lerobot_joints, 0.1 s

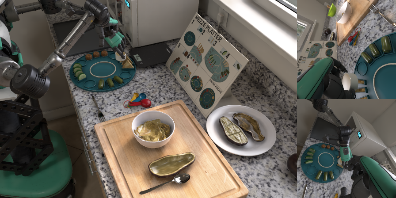R joints 130 68 -86 82 123 -95 -34, 472 -331 290, 0 0 -100, 50 87 -1, 29, tips 16 16 107, 16 78 108, 6 43 75, -10 41 66, -21 39 59. L joints 103 2 -83 70 76 -59 -10, 577 -176 106, 35 10 -93, -27 96 0, 28, tips 15 -17 124, 15 -76 126, 7 -44 63, -10 -42 56, -22 -42 51. Torso joints 220. Base. Camera 211 -1401 973, 29 68 -67, 92 -39 0
{"right_j1.pos": 130.3, "right_j2.pos": 68.0, "right_j3.pos": -85.6, "right_j4.pos": 82.5, "right_j5.pos": 122.5, "right_j6.pos": -95.4, "right_j7.pos": -33.9, "right_grip.pos": 31, "right_thumb_x.pos": 15.6, "right_thumb_y.pos": 16.2, "right_thumb_z.pos": 107.2, "right_index_x.pos": 16.4, "right_index_y.pos": 77.8, "right_index_z.pos": 107.7, "right_middle_x.pos": 6.1, "right_middle_y.pos": 43.2, "right_middle_z.pos": 74.6, "right_ring_x.pos": -9.7, "right_ring_y.pos": 40.6, "right_ring_z.pos": 65.7, "right_little_x.pos": -21.4, "right_little_y.pos": 38.9, "right_little_z.pos": 59.3, "left_j1.pos": 102.9, "left_j2.pos": 1.6, "left_j3.pos": -83.1, "left_j4.pos": 69.6, "left_j5.pos": 76.0, "left_j6.pos": -58.8, "left_j7.pos": -9.9, "left_grip.pos": 30, "left_thumb_x.pos": 15.1, "left_thumb_y.pos": -16.7, "left_thumb_z.pos": 124.2, "left_index_x.pos": 15.3, "left_index_y.pos": -75.9, "left_index_z.pos": 125.7, "left_middle_x.pos": 6.7, "left_middle_y.pos": -44.3, "left_middle_z.pos": 63.3, "left_ring_x.pos": -10.3, "left_ring_y.pos": -41.9, "left_ring_z.pos": 56.2, "left_little_x.pos": -22.0, "left_little_y.pos": -42.0, "left_little_z.pos": 50.6, "t1.pos": 220.3, "forward.pos": 0.0, "left.pos": 0.0, "turn_left.pos": 0.0}

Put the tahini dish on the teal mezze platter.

{"right_j1.pos": 130.1, "right_j2.pos": 68.0, "right_j3.pos": -85.7, "right_j4.pos": 82.7, "right_j5.pos": 122.5, "right_j6.pos": -95.1, "right_j7.pos": -33.9, "right_grip.pos": 30, "right_thumb_x.pos": 15.3, "right_thumb_y.pos": 16.8, "right_thumb_z.pos": 107.1, "right_index_x.pos": 16.3, "right_index_y.pos": 77.8, "right_index_z.pos": 107.7, "right_middle_x.pos": 6.1, "right_middle_y.pos": 43.2, "right_middle_z.pos": 74.2, "right_ring_x.pos": -9.7, "right_ring_y.pos": 40.6, "right_ring_z.pos": 65.0, "right_little_x.pos": -21.2, "right_little_y.pos": 38.9, "right_little_z.pos": 58.8, "left_j1.pos": 103.1, "left_j2.pos": -7.5, "left_j3.pos": -86.6, "left_j4.pos": 60.0, "left_j5.pos": 74.8, "left_j6.pos": -55.7, "left_j7.pos": -6.9, "left_grip.pos": 14, "left_thumb_x.pos": 15.9, "left_thumb_y.pos": -31.9, "left_thumb_z.pos": 121.5, "left_index_x.pos": 16.1, "left_index_y.pos": -60.0, "left_index_z.pos": 122.5, "left_middle_x.pos": 6.7, "left_middle_y.pos": -44.4, "left_middle_z.pos": 63.3, "left_ring_x.pos": -10.1, "left_ring_y.pos": -41.7, "left_ring_z.pos": 56.5, "left_little_x.pos": -21.6, "left_little_y.pos": -42.0, "left_little_z.pos": 50.5, "t1.pos": 221.3, "forward.pos": 0.1, "left.pos": 0.0, "turn_left.pos": 0.0}
